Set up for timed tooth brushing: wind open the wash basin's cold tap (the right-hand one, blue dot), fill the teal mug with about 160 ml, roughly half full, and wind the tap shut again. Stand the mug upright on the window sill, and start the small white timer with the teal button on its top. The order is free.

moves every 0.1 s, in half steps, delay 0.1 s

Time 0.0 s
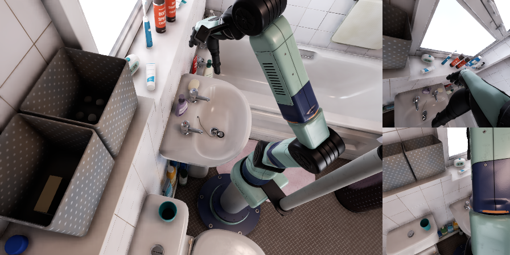C562 R511620368500600500446500584096t515488623i521606624m504606625r487607622l472604602e582637308

hold
R499504502
R495514506501502498500
R491534516502506497500e485510476
R488560529502510494500e473518459
R488584541503514492500e463528444
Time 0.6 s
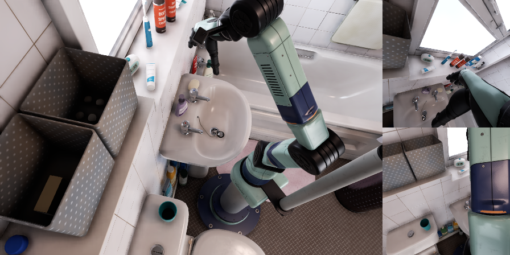C562 R510622369501600500448500585096t515488623i521606624m504606625r487607622l472604602e581638306

R497602553504518491500e455534438
R508612562506522492500e447540434
R520614566506524495500e443544436
R530608563505524496500e444544445
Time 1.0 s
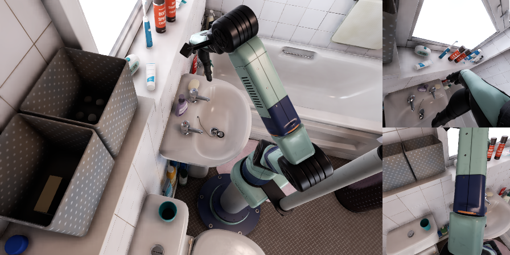C562 R510643380507600502458501591096t515488623i521606624m504606625r487607622l472604602e571646293

R534592554505520496500e450540454
R531570542504516498500e460534467
R522544524503510500500e473522479
R511520511503506500500
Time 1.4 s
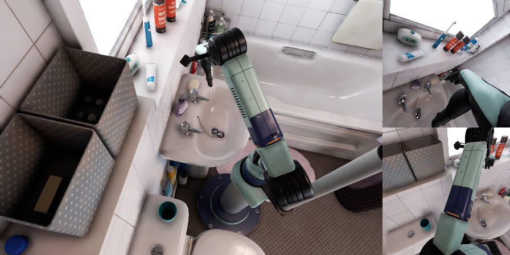C562 R516658389509600504470499595096t515488623i521606624m504606625r487607622l472604602e563652287

R503506502
hold
hold
R500516510t500511501i500489501m500488500r500488500l500491504
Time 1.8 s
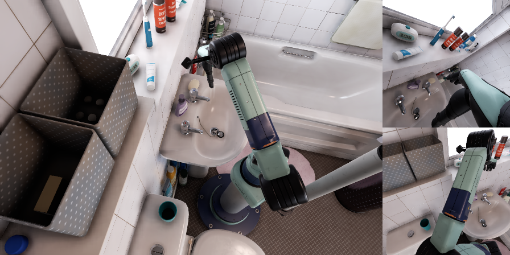C562 R517660390509600505471498596096t515488623i521606624m504606625r487607622l472604602e562652286

R499534522499500502500
R496558538t500513501i500487500m500488500r500489500l500493503
R495576546498500503500t500512500i500489500m500488500r500488500l501492503
R495594556t500509501i500496501m500497500r500494500l501494503e489494514
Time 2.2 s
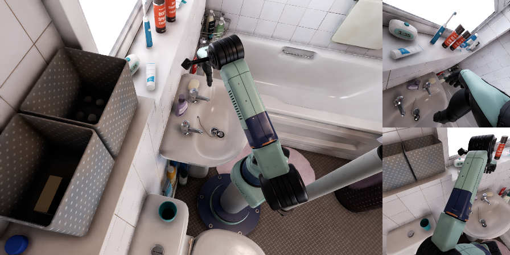C562 R517667394508600504471499596076t515501625i521591625m504593625r488593622l472595606e562652287

R495604562499502504500t500503500i500496500m500497500l500494502e485492519
R495608566499502504500t500508500i500495500m500498500r500498500e484490528
R495610566499502504500t501521498i500488499m500493499l500498500e485484536
R493610568499500504500t500503500i500498500m500498500e483480545
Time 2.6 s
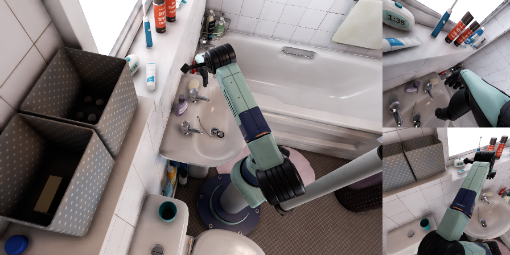C562 R516686406506600502472499596059t515511625i521584626m504587625r488587622l472588609e559649293

R495610566499500504500t500493500i500503500m500499500
R493610568499500504500
R495610566499502504500
R493610568499502504500
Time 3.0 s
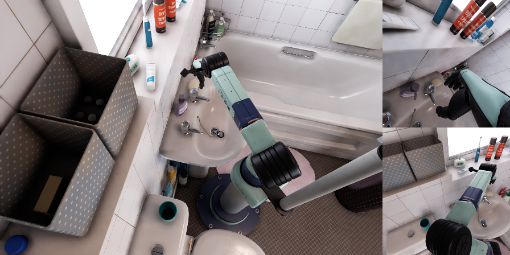C562 R515706418504600501472500596059t515510625i521584626m504585625r488586622l472588609e556645304

R495610566e467486583
R493610568499500504500e459492587
R496610565e455500589
R496606555501502506500
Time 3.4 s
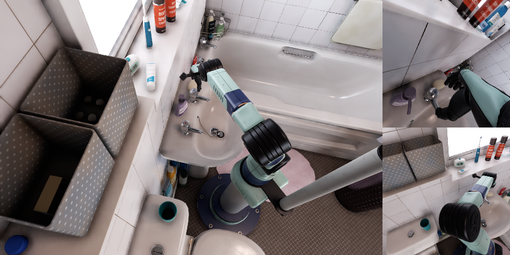C562 R513726430502600500473501596061t515509625i521584626m504585625r488586622l472588609e549643320

R497602540
R497592523
R499582512
R499564504
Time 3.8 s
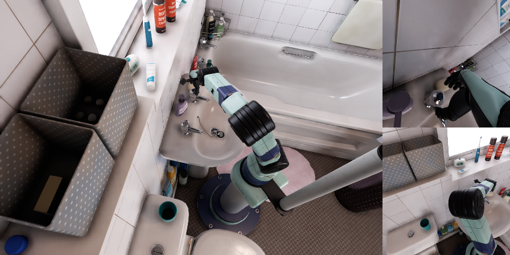C562 R513744437500600500474500597061t515509625i521584626m504585625r488586622l472588609e543645332

R502548501
R500526500
R500512500
hold
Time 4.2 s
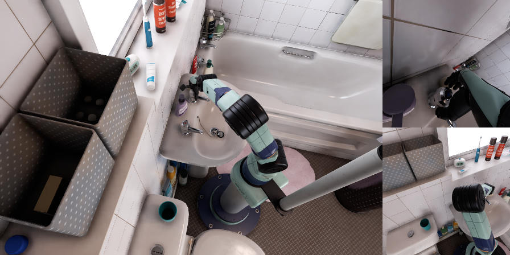C562 R513752437500600500474500597061t515509625i521584626m504585625r488586622l472588609e541645336

hold
R500500500
Rt500505500i500495500m500494500r500494500l500493500
Rt500511500i500489500m500488500r500488500l500487500
Rt500511500i500488500m500488500r500488500l500488500
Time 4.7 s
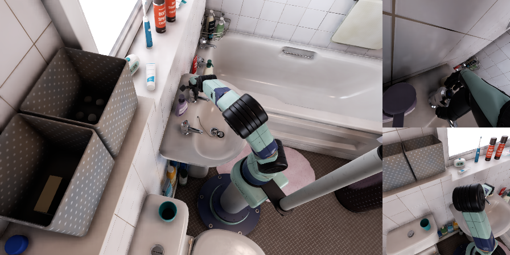C562 R513753437500600500474500597051t515513625i521579626m504579625r488580622l472580609e541645336

Rt500505500i500495500m500495500r500495500l500495500
Rt500500499m500501500r500494500l500496500
Rt501513497i500493498m500498499
Rt502528494i500486497m500494498
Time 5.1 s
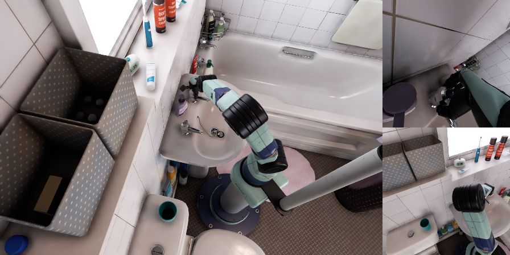C562 R513753437500600500474500597045t515514624i521574626m504574625r488572622l472573609e541645336

Rt503537489i499481495m500491497
R499498502500498500500t503535490m500493498
R500500503500484500500t503536489i499479495m500491498r500497500l500497500
R500500503500470500500t503534490i499480495
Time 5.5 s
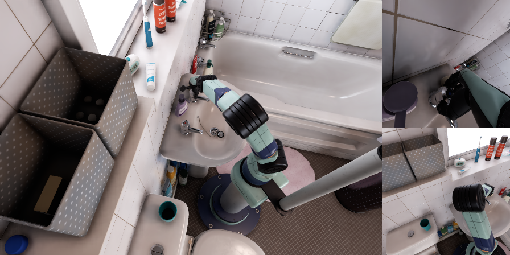C562 R513753437500600500471500596039t515517624i521573625m504571624r488569622l472571609e543645337

R500500503499452502500t502531491i500481495m501492498l500497500e593458579
R500500500500440500500t500526494i500485497m501494499e595466583
R502498501500432500500t500522495i500487497m501495499e578478572
R501498498500430500500t499520496i499488498m500496499e541492554
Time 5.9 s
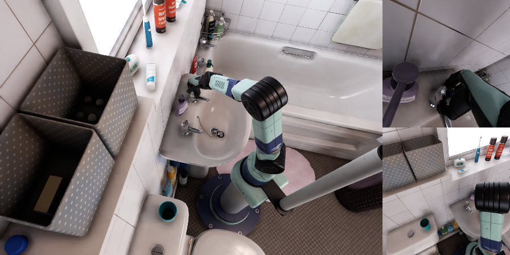C562 R513753437501600500441500581040t517517624i522573625m504571625r488567622l472568609e558638350

R500498500499428502500t499517497i499489498e508504542
R501500498499422502500t498516497e480514535
R502500501499420502500i499487498e457522533
R503500500499422502500i499486497e441530531
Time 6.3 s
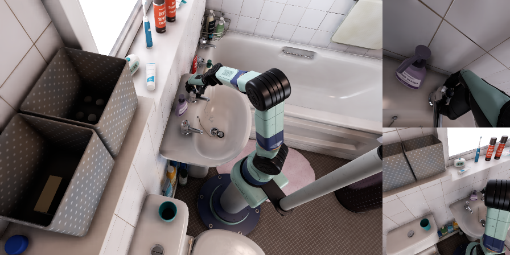C562 R513753437500600500414500551040t517518624i521574626m504572625r488567622l472568609e559639355

R503500500500432500500t498518497i500485497m501494499e438534525
R503500500500448500500t497518496e444530520
R504500501500464500500t497518496m501493498e459524514
R504500501
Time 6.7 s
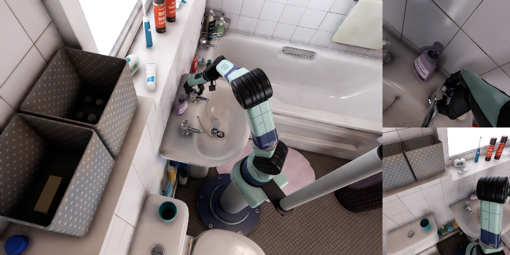C562 R513753437500600501401500512040t516519624i522575626m504573625r488567622l472568609e547645360

R504500501498492499500
hold
hold
hold
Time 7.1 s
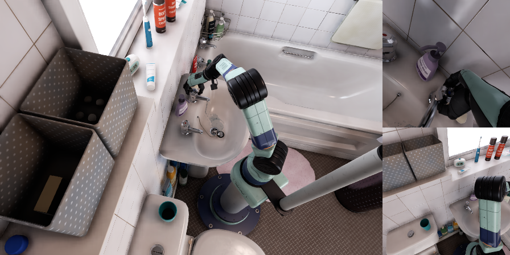C562 R513753437500600500400500509040t515519624i522575626m504573625r488567622l472568609e546646361

hold
hold
hold
R504498501t499514498i499488498m500494499
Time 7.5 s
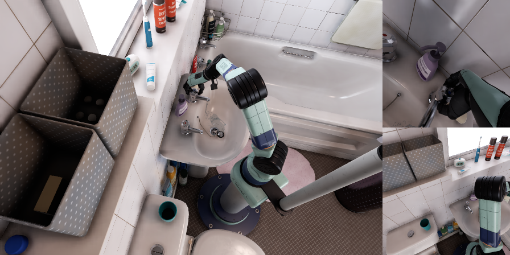C562 R513753437500600500400500509040t515519624i522575626m504573625r488567622l472568609e546646361

R504494501t500505499i500495499m500498499e490504493
R504480501t500499500i500501500m500501500r500501500l500501500e485504483
R503462500t500497500i500502500m500502500r500503500l500503500e482504474
R501438498t500495500i500503500m500504500r500506500l500506500e486500462
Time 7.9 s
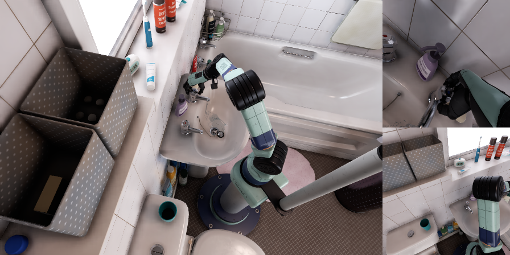C562 R513750437500600500400500509045t515517624i522579626m504576626r488568622l472569609e544647359

R503422492497500500500t500486500i499512499m500513499r500519500l499520500e488496456
R509414472489498501500t500476500i499524499m500522500r500530500l500528496e510486454
R519418449480496503500t500475499i499522499m500524500r500526500l499524494e536474460
R529432426472494501500m500517500r500517499l501513494
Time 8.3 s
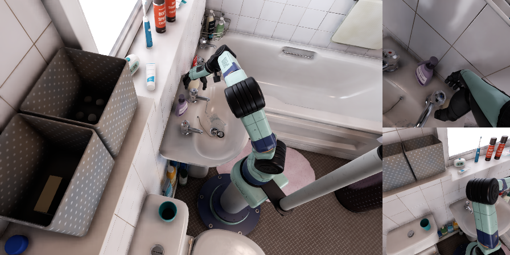C562 R514737434499600496400500508083t515498625i521598626m504594626r487593623l471594607e543646352

R535446411466494502500i500505498r500509499l500507496
R537456402463494502500i500502499r500506499
R538458401462494504500l500504498
R535460401462492504500i500503499
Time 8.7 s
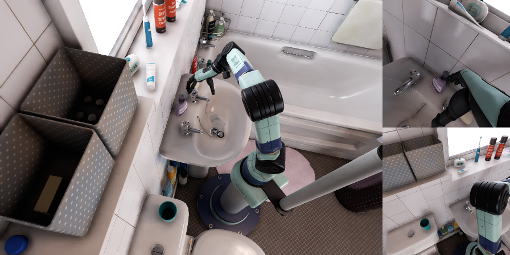C562 R521726415498596474400499504096t515488623i521602625m504606626r487606621l472602603e557638344

R536462404463492502500e574476479
R531466413466494502500
R529470426472496501500
R520478445477496500500
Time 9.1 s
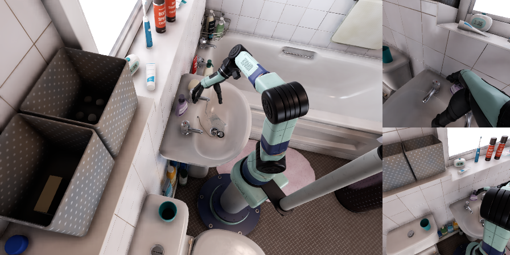C562 R527719398497589454400497501096t515488623i521605625m504606626r487607621l472604602e570634340

R515486461484496501500
R506492479
hold
hold
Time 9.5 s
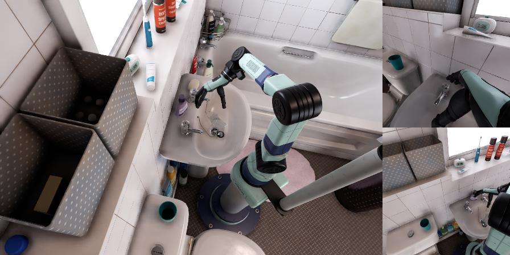C562 R529717392497586449400497499096t515488623i521605625m504606626r487607621l472604602e574633339

hold
hold
hold
hold
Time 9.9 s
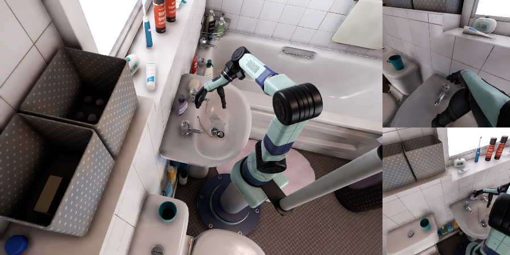C562 R529717392498586448400497499096t515488623i521605625m504606626r487607621l472604602e575633339

hold
hold
R497502498498500499500
R489504491496500499500
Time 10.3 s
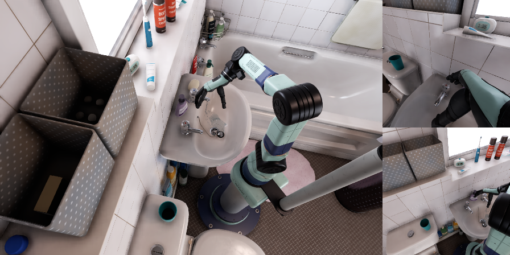C562 R529717392498586448400497499096t515488623i521605625m504606626r487607621l472604602e575633339

R478508483494500501500
R466510472492500501500
R454514462488502499500e473506489
R443518449486502499500e458508483
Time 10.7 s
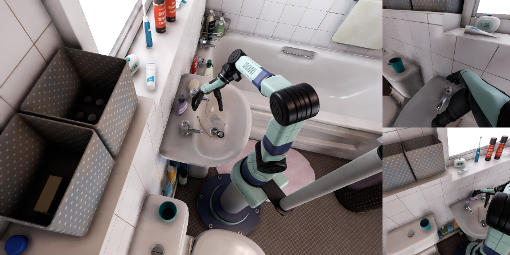C562 R523719388498583444400497500096t515488623i521605625m504606626r487607621l472604602e572634338

R435524440484502498500e450512477
R431526429481502498500e449514471
R428528420482504497500e445518463
R427530408481504495500e445520450
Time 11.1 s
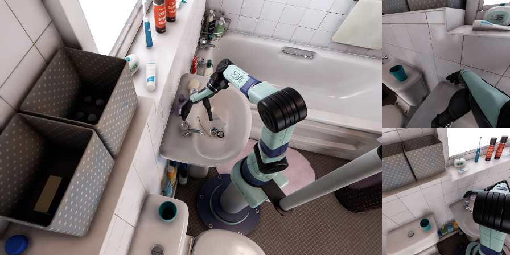C562 R512722377498577436400498501096t515488623i521605625m504606626r487607621l472604602e564636335

R429532402481506495500e445524440
R432534398481506495500e450528431
R439534393484508495500e455532420
R444532389485508496500e463536411
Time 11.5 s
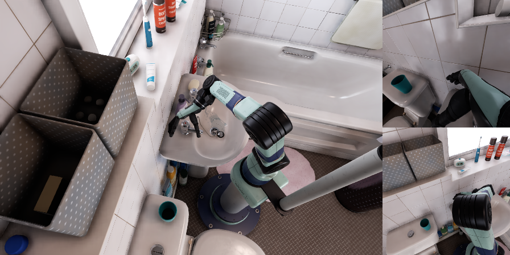C562 R499728359498569428400502504096t515488623i521605625m504606626r487607621l472604602e554640325

R451532389488508496500e473540404
R460530391490508497500e483542401
R470528394490508497500e494544400
R477524399490508500500e504546400
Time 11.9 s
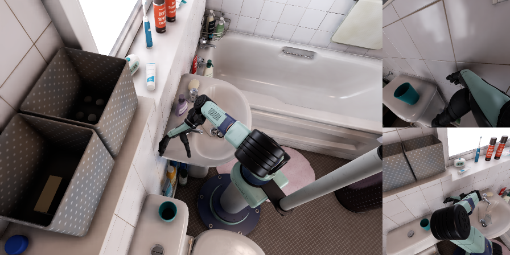C562 R490733339496563423400505508096t515488623i521605625m504606626r487607621l472604602e548647308

R485520405e514546403
R490516411495506504500e523546407
R495512421e530544415
R498508430496504505500e533540424
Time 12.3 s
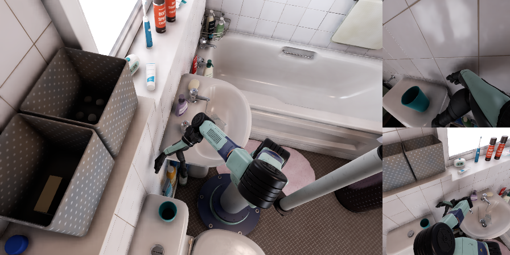C562 R486737320492560420401504512096t515488623i521605625m504606626r487607621l472604602e551657286

R502504438496504505500e534536436
R503502447496504505500e534532446
R504502458496502505500e530528455
R504500468e523522467
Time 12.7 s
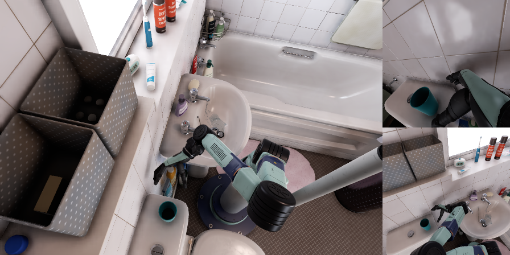C562 R487737309489558419401501514096t515488623i521605625m504606626r487607621l472604602e557664275

R504500478498500503500e517514478
R503500487e510508487
R499500494
hold
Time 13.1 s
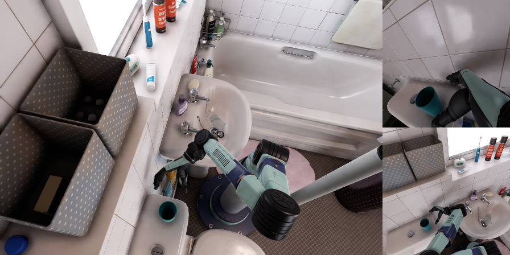C562 R487737306488557419401500514096t515488623i521605625m504606626r487607621l472604602e560666272

hold
hold
hold
hold
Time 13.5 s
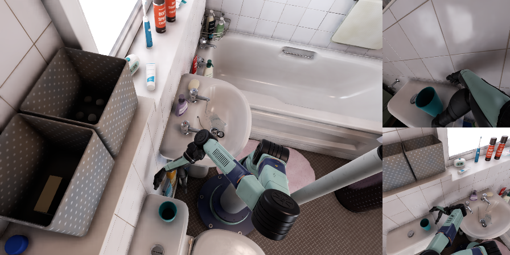C562 R487737306488557419401500514096t515488623i521605625m504606626r487607621l472604602e559666272

hold
hold
hold
hold
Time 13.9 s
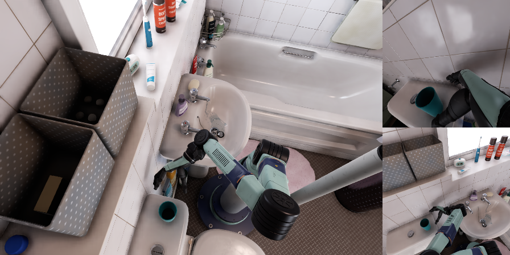C562 R487737306488557419401500514096t515488623i521605625m504606626r487607621l472604602e559666272

hold
hold
hold
hold
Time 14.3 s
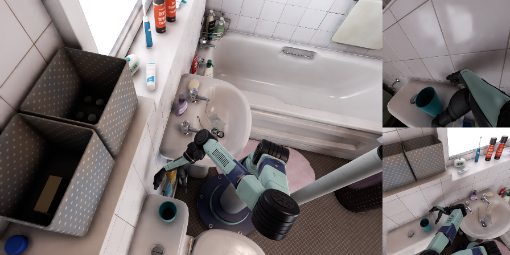C562 R487737306488557419401500514096t515488623i521605625m504606626r487607621l472604602e559666272

hold
hold
hold
hold
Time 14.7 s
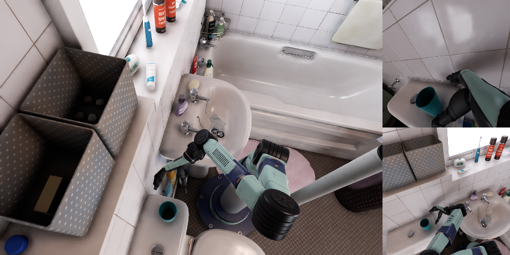C562 R487737306488557419401500514096t515488623i521605625m504606626r487607621l472604602e559666272

hold
R500502497t500502501i500498501m500499500r500498500l500499500
R498512486t500508502i500495501m500495500r500494500l500497502
R498526470r500494500
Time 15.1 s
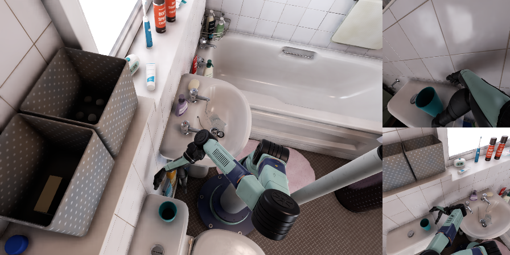C562 R487738306488557419401500514096t515490624i521602625m504604626r488604621l472603603e560666272

R495544448i500496500m500496500r500495500
R493556434t500501500i500501500m500501500l500497502
R491558423t500505501i500498501m500499500
R490552424t500500499i500499500m500497500
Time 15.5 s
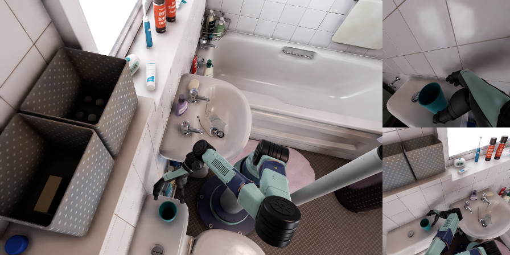C562 R485747295489557419401500514089t515496625i521600626m504602626r488599621l472599605e563671266

R491538436t500505501i500497501m500499500
R494524455t500511501i500494500m500497500
R497510475t500497499i500500499m500499499
Rt500494499m500499500
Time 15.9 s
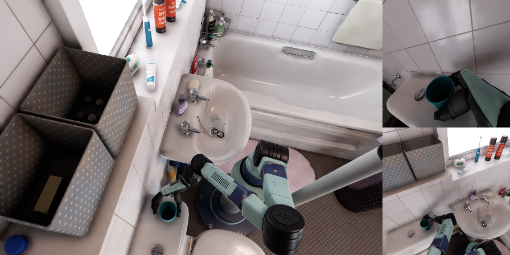C562 R484752286489557419401500514077t515504626i521594627m504599626r488599621l472599605e566674263

hold
Ri500502500
hold
hold
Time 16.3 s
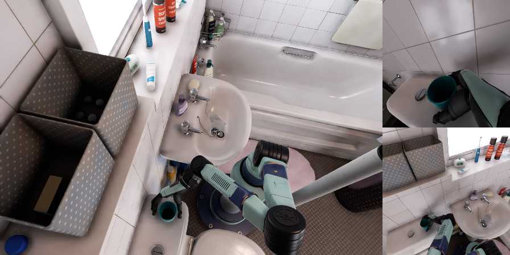C562 R484752285489557419401500514088t515495625i521598625m504599626r488599621l472599605e567674262

hold
hold
hold
hold
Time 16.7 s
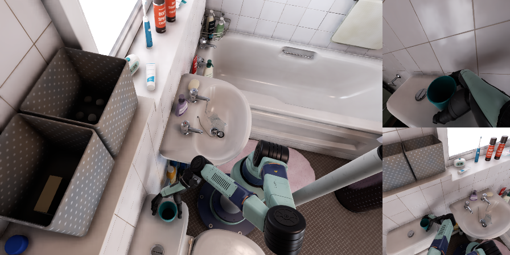C562 R484752285488557419401500514088t515495625i521599625m504599626r488599621l472599605e567674262

Rt500502500i500498500m500498500r500497500
Rt500511500i500488500m500489500r500487500l500492503
Rt500511500m500489500r500487500
Rt500510500i500489500m500489500r500487500l501493503
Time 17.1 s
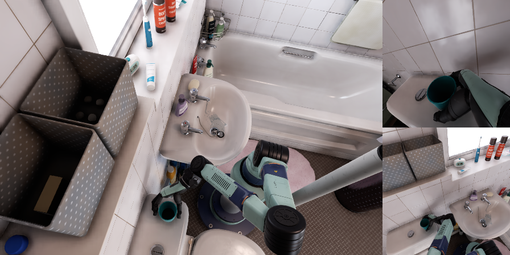C562 R484752285488557419401500514070t515504625i521589626m504590626r488588621l472593608e567674262

Rt500510500i500489500m500488500r500488500l501490502
Rt500510500i500490500m500489500r500495500l500491501
Rt500498500i500496500m500500499r500501500l500490500
Rt500509500i500497500m500498499r500499500
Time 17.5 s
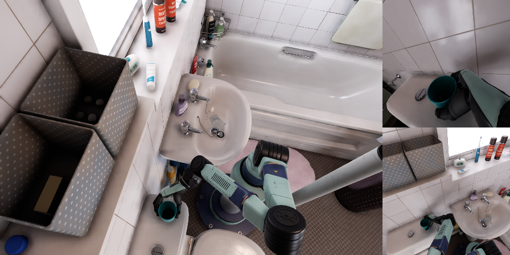C562 R484752285488557419401500514058t516507625i521580626m504582626r487581621l473581609e567674262

Rt501524497i500490498m500494498r500497500
Rt502538492i500483497m500490498r500495500
Rt502537492i499482497m500489498
R500488500t501538490i499479496m501486497r500494499l500497500
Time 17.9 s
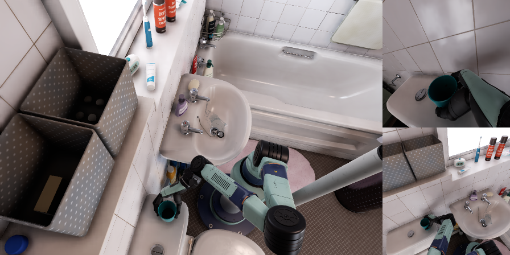C562 R484752285488557419401500514055t516511625i521579625m504583625r487581622l473579609e567674262

R500468500e525484504
R503442510500502500500r501494499
R507424528500504500500t501537491
R511428561500508500500t500535492i500481497m501486498
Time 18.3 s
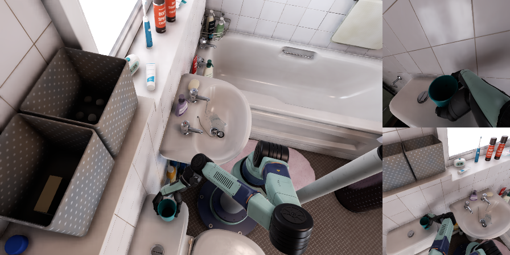C562 R484743287488557419401500515054t517511624i521579625m504582625r487580621l473576609e573669265

R518448595500512500500t500534493
R521466617500516500500t500532493i499482497m501487498r501495500
R524472624500516500500t499531494i499483497e450474539
R522472625500516500500t499530494i499484497m500488498e442474543
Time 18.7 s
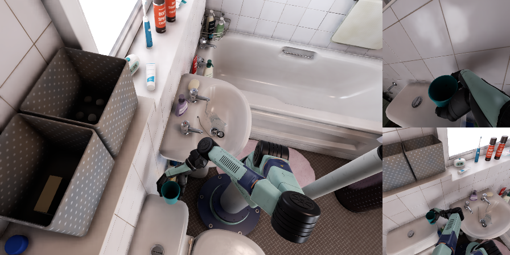C562 R488735306480557421403500524055t516511624i521579625m504582625r488580622l473576609e569662272

R524472627500516500500r500495499e438474551
R524472627500516500500e437470560
R524474627500516500500e436470567
R524474627501516498500e438470574
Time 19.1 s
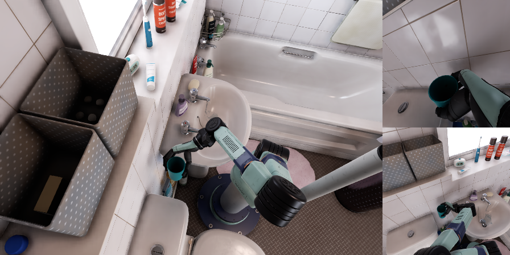C562 R492731326473557423406500533055t516511624i521579625m503582625r487580621l473576609e561658279

R524472627501516498500e442470582
R522472625501516498500e449470587
R524474627500516500500e453472590
R528478625500518500500e459474592
